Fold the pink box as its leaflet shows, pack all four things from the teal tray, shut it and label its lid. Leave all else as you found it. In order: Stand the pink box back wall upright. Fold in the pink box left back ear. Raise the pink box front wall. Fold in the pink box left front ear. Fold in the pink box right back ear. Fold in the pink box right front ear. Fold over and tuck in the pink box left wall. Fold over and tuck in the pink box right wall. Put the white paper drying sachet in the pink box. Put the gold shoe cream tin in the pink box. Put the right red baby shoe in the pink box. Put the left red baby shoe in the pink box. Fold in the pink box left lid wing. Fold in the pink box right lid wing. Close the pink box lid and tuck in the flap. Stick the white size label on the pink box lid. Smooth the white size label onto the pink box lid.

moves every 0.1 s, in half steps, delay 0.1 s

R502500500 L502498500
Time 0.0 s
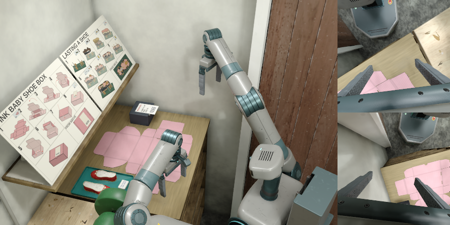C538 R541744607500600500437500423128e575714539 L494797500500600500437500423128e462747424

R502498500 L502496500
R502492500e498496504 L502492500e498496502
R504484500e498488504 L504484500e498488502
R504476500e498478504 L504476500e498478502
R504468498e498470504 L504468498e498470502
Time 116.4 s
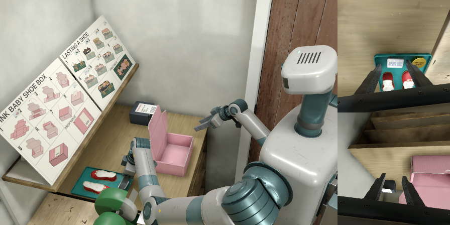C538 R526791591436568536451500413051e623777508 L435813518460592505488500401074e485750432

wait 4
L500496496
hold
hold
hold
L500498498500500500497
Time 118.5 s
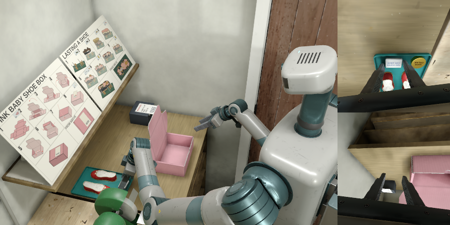C538 R526791591436568536451500413051e623777508 L435813517460592505488500401056e485750432

hold
L500498498502500500497
hold
L500498498500500500497
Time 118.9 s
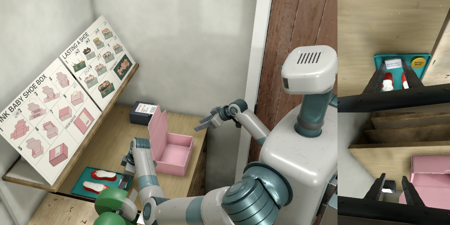C538 R526791591436568536451500413051e623777508 L435813517460592505488500401050e484750432

hold
hold
L502498496500500502497
L502494496
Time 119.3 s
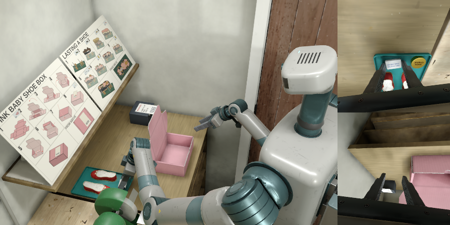C538 R526791591436568536451500413051e623777508 L435813517460592505488500401048e485750432

L504472496
L506446496e484488499
L508426496
L508424496
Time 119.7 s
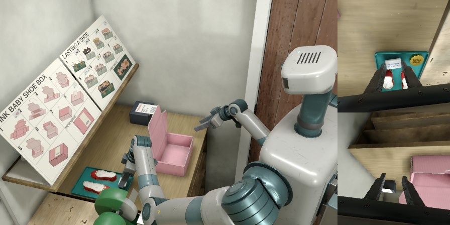C538 R526791591436568536451500413051e623777508 L435808517459591505488500401047e484750431

L506446496
L504470496
hold
hold
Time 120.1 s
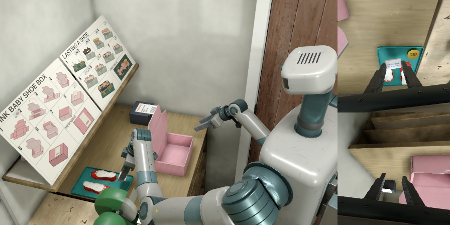C538 R526791591436568536451500413051e623777508 L436799517459591505488500401047e482748431

hold
L541488488502504506500
L579480481503510512500
L614474473505514516500
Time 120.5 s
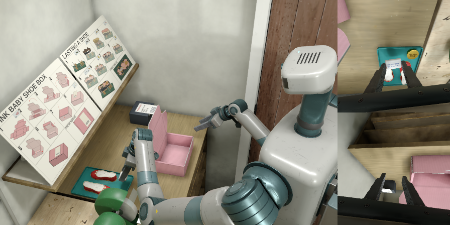C538 R526791591436568536451500413051e623777508 L439798517458591505487500401047e482749430

L622470469505514518500e533548458
L626470471505514518500e534542466
L624470475503514518500e535536476
L623472491503516518500e538528494
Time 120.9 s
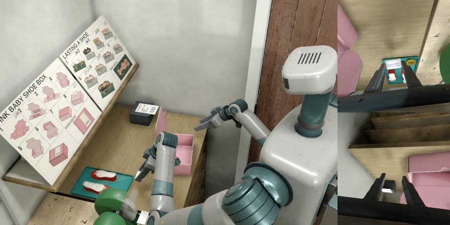C538 R526791591436568536451500413051e623777508 L459794512449585512478501402047e487757422

L619474513501516514500e541518516
L603478550501518510500e539500548
L581482585500518502500
R500498498 L555488611498518498500
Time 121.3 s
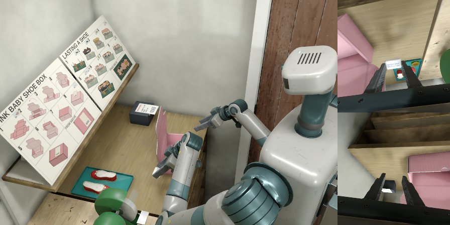C538 R526791591436568536451500413051e622777509 L478790516444581519469500405047e494761424

L537492626496518494500
L526496628496518492500
L521502625497516490500e526442596
L514532605498514492500
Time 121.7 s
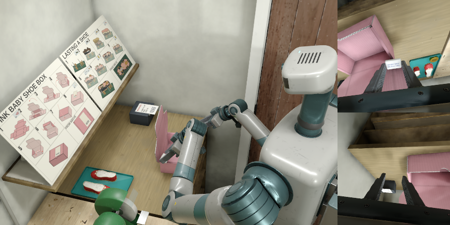C538 R526791591436568536451500413051e622777509 L485789537449583522459499409047e500755440

L505566580500510494500
L497598550
L490606527502504498500
L491594510
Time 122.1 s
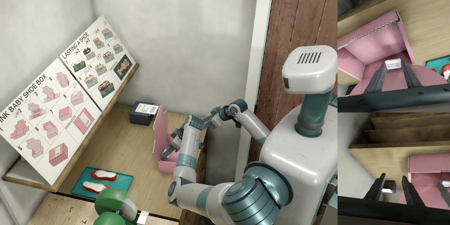C538 R526791591436568536451500413051e622777508 L486800551452585523455499411047e505749450

L494570500
L498540496
L500518496
hold
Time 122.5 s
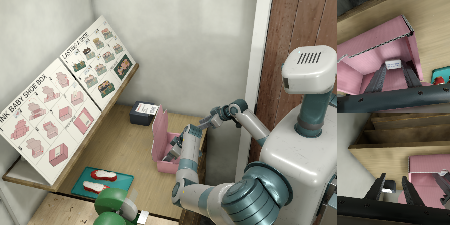C538 R526791591436568536451500413051e622777508 L485812551453585524454500411047e509751450

hold
hold
L500498496500500500507
hold
hold
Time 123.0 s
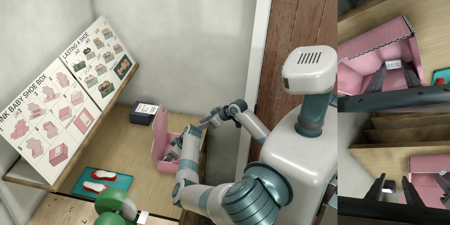C538 R526791591436568536451500413051e622777508 L485812552453585524454500411054e509751450

hold
L500490496
L506450496e486488505
L514406495e480482507
L521372487502498502500e476482507
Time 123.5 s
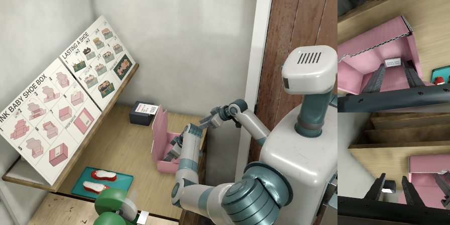C538 R526791591436568536451500413051e622777508 L485808551453585524454500411054e508751450

L522372467502494504500e478490499
L516404429503488510500
L507444390505482518500
L500480360505478522500
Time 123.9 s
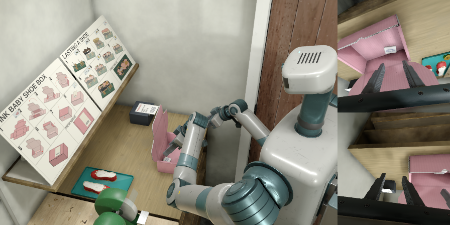C538 R526791591436568536451500413051e622777508 L488789545449583524457500410054e504750449

L495494349507476524500
L479502350507474522500e480552405
L460506357507474520500e472540406
L425512381503472514500e461522418
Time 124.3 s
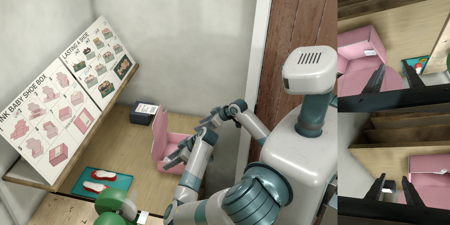C538 R526791591436568536451500413051e622777509 L487788521436574520470499405054e501760433

L395516410502474508500e456508433
L371520440500476500500e451494453
L362520462500480496500e448484467
L357518472500480494500e449478479
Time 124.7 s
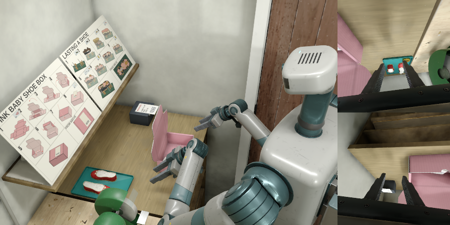C538 R526791591436568536451500413051e622777509 L469791507431572511483500401054e494763421

L357518475500482492500e451474485
L359518478500482492500e452472491
L365516478500484494500e456470495
L407512484500488496500e470478500
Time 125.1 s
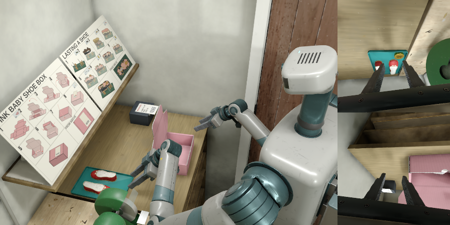C538 R526791591436568536451500413051e622777509 L445794504434575504494500400054e486759417

L451506489
L486500495
hold
hold
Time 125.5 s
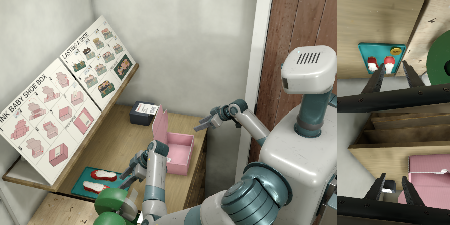C538 R526791591436568536451500413051e622777508 L436796502435576501498500400054e482756417

hold
hold
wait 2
L502500500
hold
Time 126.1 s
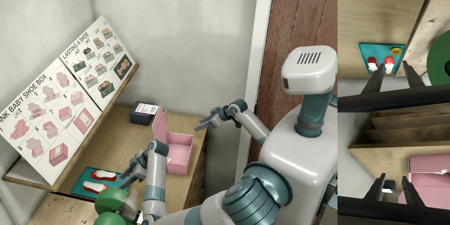C538 R526791591436568536451500413051e622777508 L436796502434575501498500400054e482756417

hold
hold
hold
L481528489500500500508
L465558482
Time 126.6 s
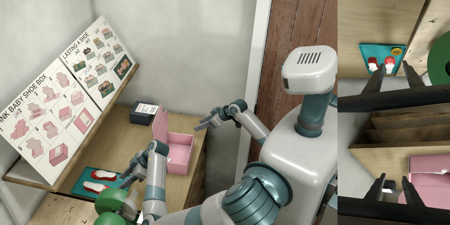C538 R526791591436568536451500413051e622777508 L436796503434575501498500400055e482756417

L463574480
L477564487
L490544499502500500500
L498530508
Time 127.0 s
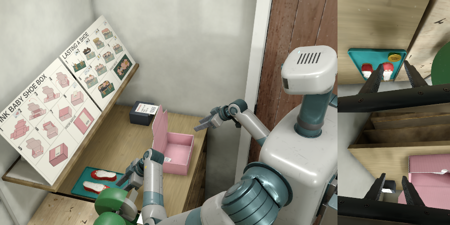C538 R526791591436568536451500413051e622777509 L431807500434576501499500400062e483758415

L501522512
L501518512
L502512508
hold
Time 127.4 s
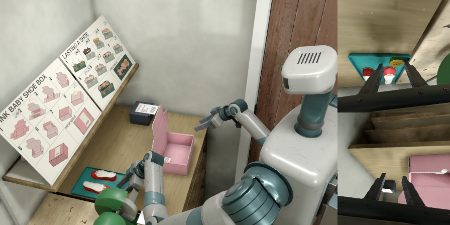C538 R526791591436568536451500413051e622777508 L431811502434575501499500400062e485758417

hold
hold
L500498498500500500494
hold
hold
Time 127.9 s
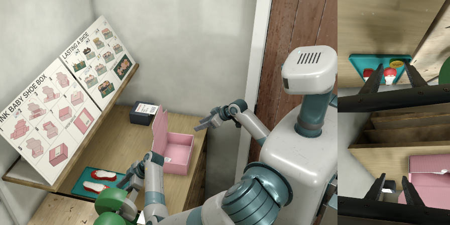C538 R526791591436568536451500413051e622777508 L431812503434576501499500400056e485758418

L502498498500500500494
hold
L502498498500500500494
hold
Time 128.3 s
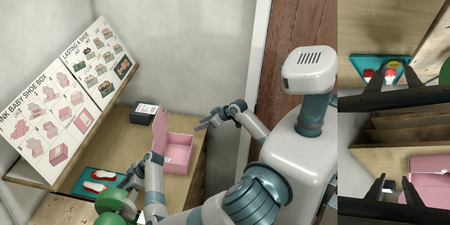C538 R526791591436568536451500413051e622777508 L431812503434576501499500400044e485758418

L500498498500500500494
hold
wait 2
L500498498502500500494
L502494496
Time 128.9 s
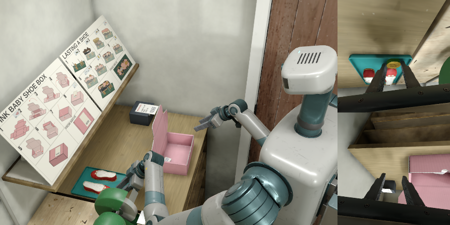C538 R526791591436568536451500413051e622777508 L431812503434576501499500400042e485758418

L506474496e488492499
L510448497
L512428499
L512426497
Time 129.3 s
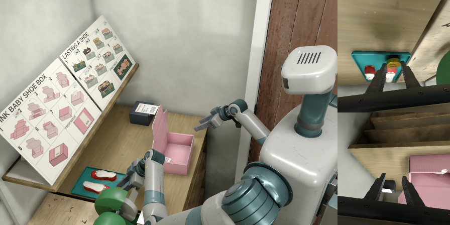C538 R526791591436568536451500413051e622777508 L432807503434576502498501400042e484758417

L510446497
hold
hold
hold
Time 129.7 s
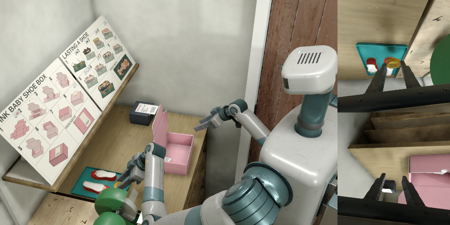C538 R526791591436568536451500413051e622777508 L433799503435576501499501400042e482756417

L500498498
hold
L524492495500506502500
L566482494498516504500
L609474492498524508500e518526471
L631468490497528510500e522528471
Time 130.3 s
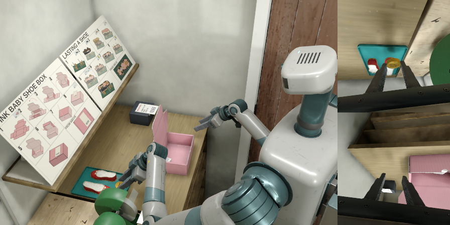C538 R526791591436568536451500413051e622777508 L437798503434575503495500400042e483757416

L637468488497528510500e524526475
L637468488498530508500e527524480
L638470496498530508500e529520490
L638470506498532506500e530518504
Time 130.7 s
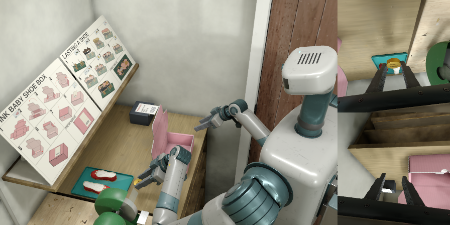C538 R526791591436568536451500413051e622777509 L459793501431571514479498402042e487762411

L628474532498534504500e530510528
L610478565496534500500e527498554
L582482601496532496500e523484578
L555490623495530490500e519472591
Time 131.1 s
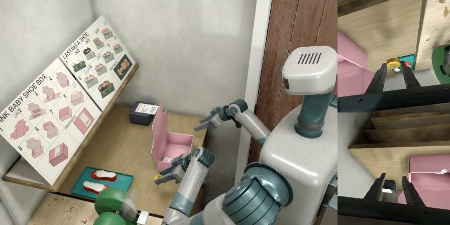C538 R526791591436568536451500413051e622777509 L481789506433570526460496408042e492764414

L536496636495528488500e516464595
L524498640495526486500e514456595
L520498641495526486500e514450595
L518496641497526486500e516446595
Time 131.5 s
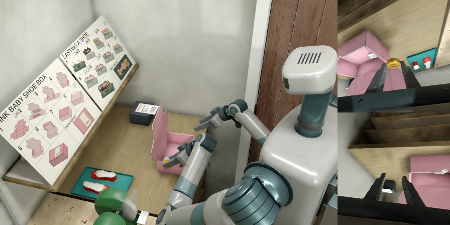C538 R526791591436568536451500413051e622777509 L488788528442574533446495416042e495759430

L518498641497526486500e520442595
L520498641497526486500e526436598
L514514631497522486500
L509542613497520488500
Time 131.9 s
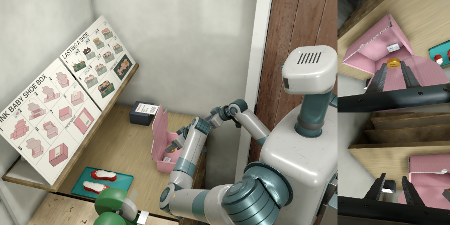C538 R526791591436568536451500413051e622777508 L491788552453580538434497425042e499749446

L499578580498514492500
L493604548
L491608519
L492590504
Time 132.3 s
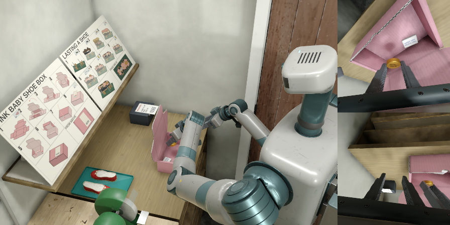C538 R526791591436568536451500413051e622777508 L492799568461583540428499431042e506743457

L494560498
hold
hold
L500502496
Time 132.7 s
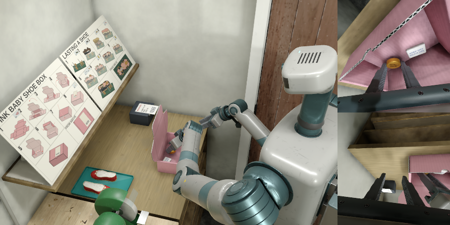C538 R526791591436568536451500413051e622777508 L491811570461583541427500431042e510744457

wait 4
L500496496
hold
hold
hold
L500496496500500500510
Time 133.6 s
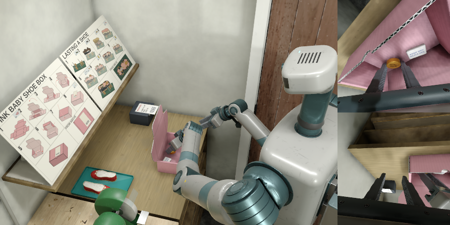C538 R526791591436568536451500413051e622777508 L491812569461583541427500431042e510744457

L500496496500500500508
hold
hold
L500490496
L504452492e480492499
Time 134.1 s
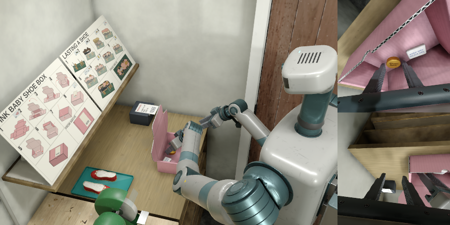C538 R526791591436568536451500413051e622777508 L491811569461583541427500431050e510744457

L507408488e466488496
L511376477500498500500e457488489
L512374459500496500500e459494484
L507406422500490500500
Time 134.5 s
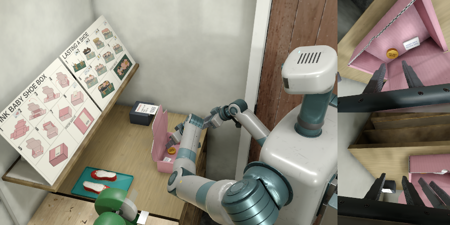C538 R526791591436568536451500413051e622777508 L492797567461583541428500431050e505744456

L499444388500484502500
L488476361500480504500
L485490353500478504500
L485496351500476504500e471552408
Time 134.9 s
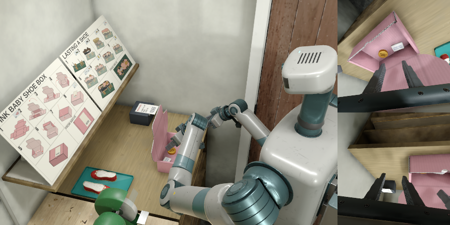C538 R526791591436568536451500413051e622777508 L492788550457582538433499425050e499749446

L485498351500476504500e473546408
L479500350498476504500e473540408
L466500356498476502500e473534410
L437502374496474498500e467522418
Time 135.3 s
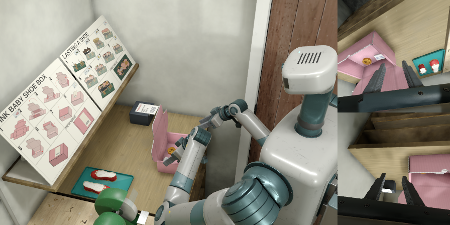C538 R526791591436568536451500413051e622777509 L489787525451581532444498417050e494757430

L408502398496474494500e460508432
L382504435495474490500e455490453
L368506464495476486500e451476475
L363504486495480486500
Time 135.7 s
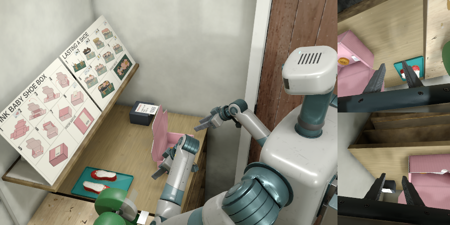C538 R526791591436568536451500413051e622777509 L474788510450584523456499410050e488760417

L362506494495482484500
L362504498497482484500
L362504498497482484500
L362502498497482486500
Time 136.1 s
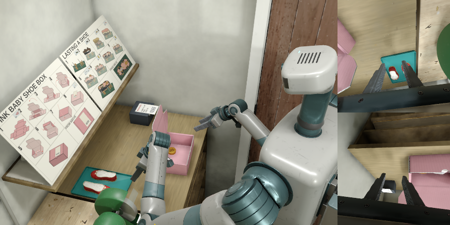C538 R526791591436568536451500413051e622777509 L450790509457589515466500406050e480754417

L362504498497482486500
L362504500497482486500
L362508500499484488500e457432544
L362512504498490492500
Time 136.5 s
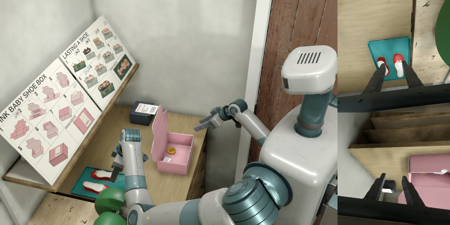C538 R526791591436568536451500413051e622777508 L427791510464593509476500403050e473746422

L370516504500494496500
L408510503
hold
hold
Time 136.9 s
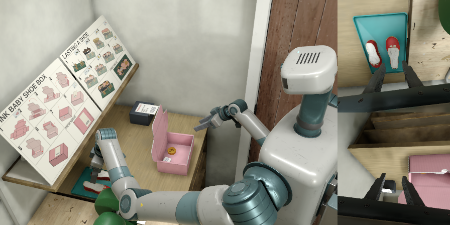C538 R526791591436568536451500413051e623777508 L407793511467594507480500402050e467735429

L498498498
hold
R500498498
hold
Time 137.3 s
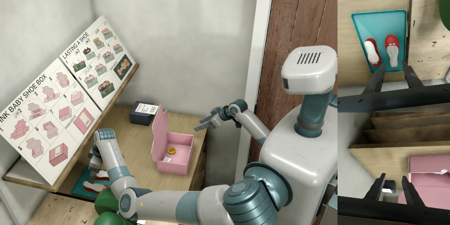C538 R526791591436568536451500413051e623777508 L406793511466594507480500402050e467734429

hold
hold
L504496498
hold
hold
